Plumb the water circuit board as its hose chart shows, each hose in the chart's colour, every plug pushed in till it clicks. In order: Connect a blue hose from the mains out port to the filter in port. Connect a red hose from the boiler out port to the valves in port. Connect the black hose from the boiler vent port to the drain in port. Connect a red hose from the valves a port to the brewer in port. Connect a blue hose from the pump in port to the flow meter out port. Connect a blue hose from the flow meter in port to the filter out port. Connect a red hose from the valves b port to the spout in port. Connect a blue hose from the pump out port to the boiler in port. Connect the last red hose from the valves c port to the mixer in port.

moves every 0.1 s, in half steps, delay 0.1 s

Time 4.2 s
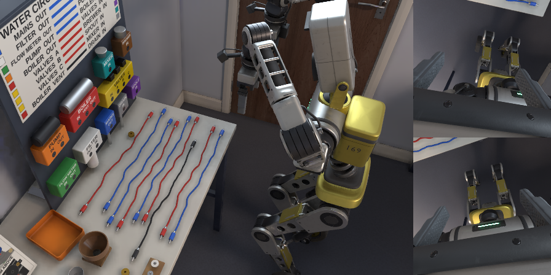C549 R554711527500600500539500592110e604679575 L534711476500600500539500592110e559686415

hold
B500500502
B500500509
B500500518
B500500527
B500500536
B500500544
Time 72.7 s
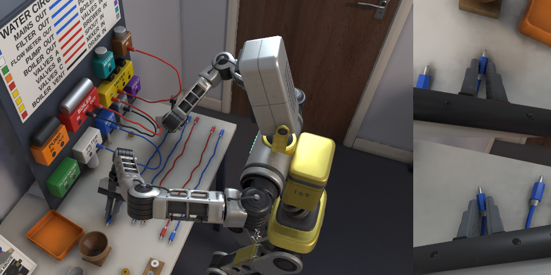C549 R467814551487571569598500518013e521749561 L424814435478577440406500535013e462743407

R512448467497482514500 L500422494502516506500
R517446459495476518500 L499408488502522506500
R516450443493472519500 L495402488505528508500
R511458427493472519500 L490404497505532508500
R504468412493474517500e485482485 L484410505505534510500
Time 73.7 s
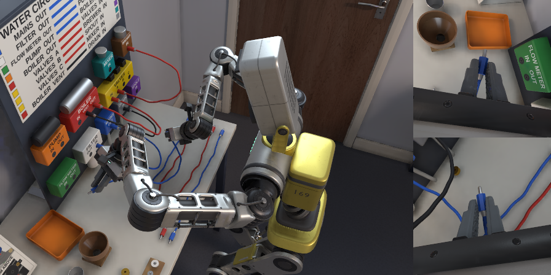C549 R468795510442568545578529556013e515740554 L418769438442576470439484578013e469720386

R465488400491478511500 L479444522511536507500
R455490405491478511500 L479450520510536505500
R446490412489480511500 L479456516510534505500
R436488418489480511500 L481460511512534505500
R427488425489480511500 L483464509512536503500
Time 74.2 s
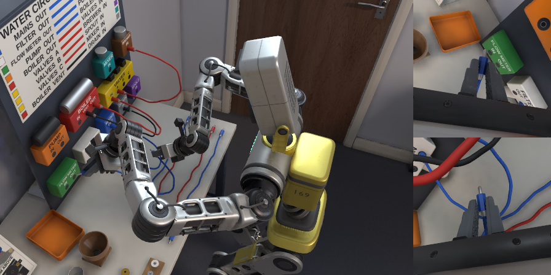C549 R456792486429564527563541566013e507741540 L412756443432574498468473591013e474718376

R419488430487478511500 L482468507512534503500
R411488436487480511500 L482474505512534503500
R406486443487480511500 L484478503512534501500
R404488447485480511500 L484480501512532499500
R404488451485480509500 L482482501512532499500
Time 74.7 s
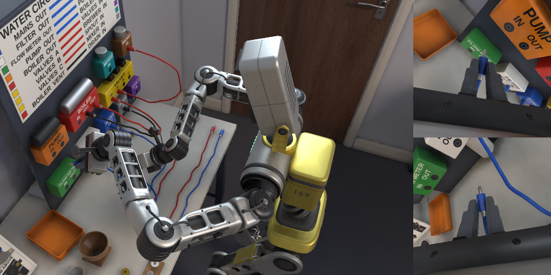C549 R432789469420559506546555570013e504744531 L408749444435571527497462593013e477723367

R402490453485482509500 L480486503512534499500
R403492455485480509500 L480486503512534499500
R411498462485480509500 L476490506512532499500
R422500473485482509500 L474494508512530499500
R443506486486484507500 L477500510508524499500
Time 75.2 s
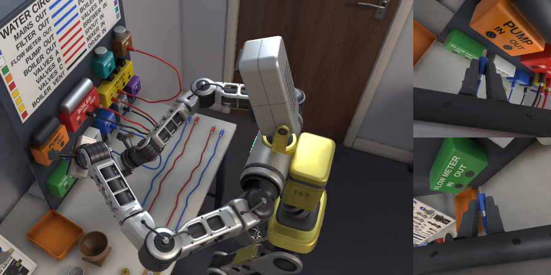C549 R410788458417554487531566569013e501748522 L403746445447568550521453586013e477727364

R462508497490488505500 L479504510506518500500
R480506503494494502500 L488504507
hold
L500500500500500500500
hold
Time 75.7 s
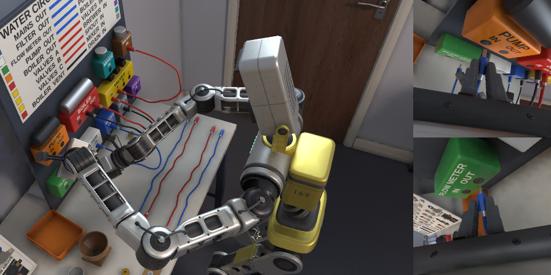C549 R403789457416550478524571566013e501751518 L399746447453566558530450581013e475730366

hold
hold
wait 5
R492502503500494496500 L492498503500500498500
R484500505497488492500 L484498505
R480498507 L480500507e491488519
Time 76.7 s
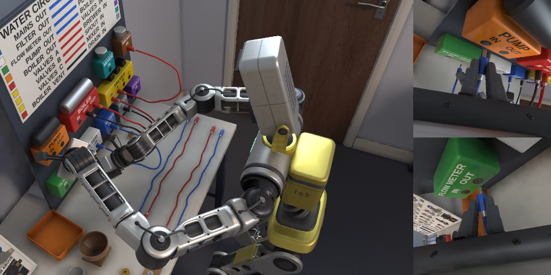C549 R403789457417551477524570567013e501751518 L399746447453566558530450581013e474730367

R480496507 L480502505e491492517
R480498507500500502500 L480498507
R475498512500502504500 L475498510502498504500
R471498512 L471498510
R471498514 L473498510
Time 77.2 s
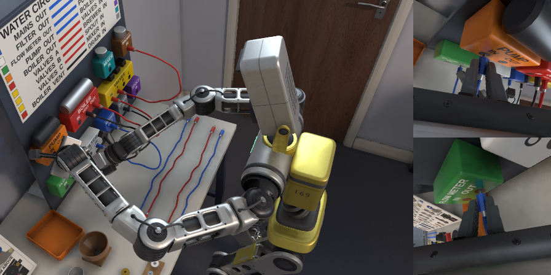C549 R399789459419553473523571567013e501751515 L394746448454567558529450581013e472728371

R473498514 L472498508502498506500
hold
hold
hold
R492500505500502502500 L490498503502498502500
R500500500500500500500 L500500500500500500500
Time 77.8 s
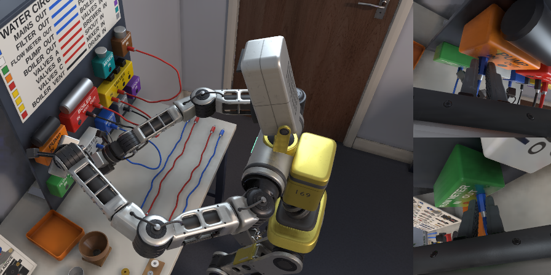C549 R397789459420553472523570567013e501752514 L393746449454568558530451582013e471728373

R502500500 L502500500
R502500500500500500510 L500500500500500500510
R502500500500500500508 L500500502500500500508
hold
hold
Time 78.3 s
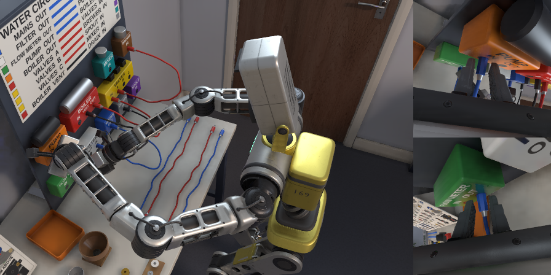C549 R397789459420553472523571567021e501751515 L393746449454568558530451582021e471728372

R502498502 L502498496
R522486504502504500500 L511484485500498500500
R546472505504508500500 L520468473498494500500
R570456503508514497500 L527454460496488502500
R586450500512520495500 L531452454494482502500
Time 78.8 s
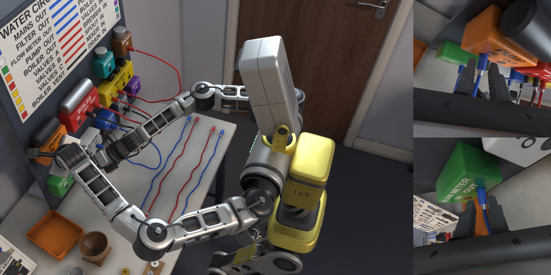C549 R402786460419554475525570567021e501748520 L395743446453568556528451583021e473727370

R597456505514524493500 L534460447492476503500
R601470515516528493500 L542474445492472501503
R601494533519530491500 L552502442490468501500
R598516547521530488503 L560526440490464501500
R591536562519528487500 L564546441490464501500e541510453
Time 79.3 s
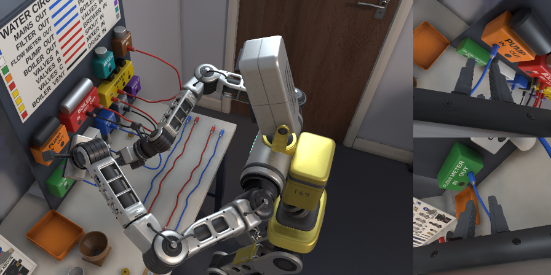C549 R430778464420560503546557568021e504735528 L408736430439570537506458591024e484725356

R583548568519526485500 L568558445490464499500e537518457
R577554573517524485500 L569566449488464497500e530524464
R573556575517524485500 L567572453488466497500e522524474
R572554581517526485500 L563574461490466497500
R568550585515526485500 L562574470490464497500
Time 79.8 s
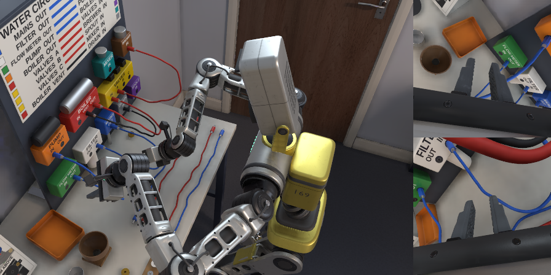C549 R451790483432567530567540563024e506736535 L425753416432573509476467591024e492731347

R565542592513528485500 L559576482490464495500
R563538598511530483500 L554578494487464493503
R559528600511532485500 L548578505487462493500
R553522602509534485500e523482540 L545578515489462493500e442480564
R550514607507534485500e529474542 L542576525489464493500e436480581
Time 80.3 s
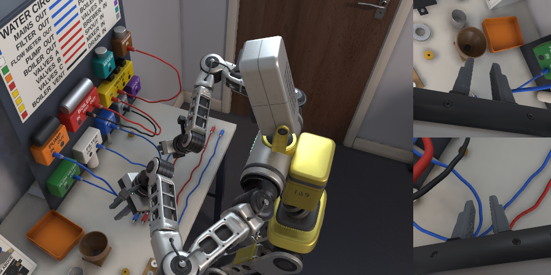C549 R466799505449569551583526548024e510738544 L439771413436575482449477583027e486730352

R546506609507536487503 L539576535489464491500e431488595
R544504609505536488500 L533574544491464491500e433500607
R540502607503536488500 L525572548491464491500e444498614
R537504602503536488500 L517570549493464490500e456506611
R535506596503536486500 L512566551493464488500e465512607
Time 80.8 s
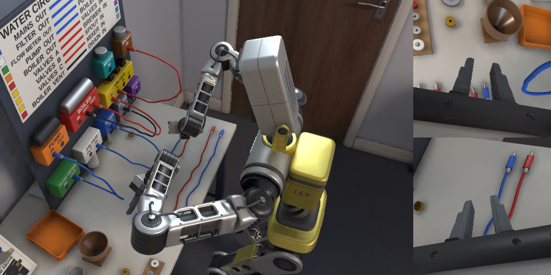C549 R479801536479571567598513517027e522735560 L448793424455576453421490560027e467728385

R530510584503534486500 L502556550495466488500e477512600
R525514570503532488500 L490544551495470490500
R519516549501524488500 L481530541497476492500
R510514529499518490500 L478518532500482494500
R505510512 L485508517
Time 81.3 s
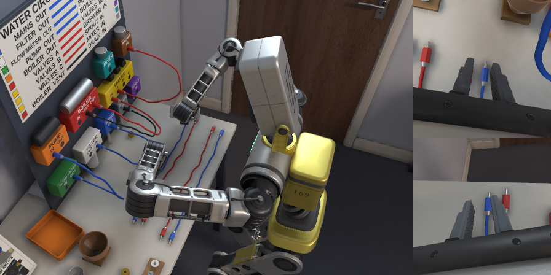C549 R486805555507571570599501490027e527737565 L447805437477577440407500536027e463733405

L494504506500498500500
L500500500
hold
hold
hold
